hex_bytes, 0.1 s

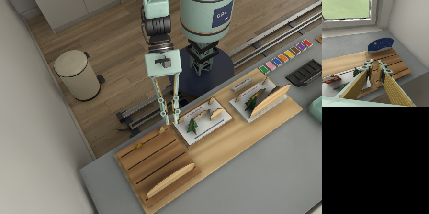R -28 797 424, 9 69 -72, -99 2 -11, 16. Camera 965, -7 86 51, 100 8 0

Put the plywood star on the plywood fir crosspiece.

80386A83075F7F4899E8B
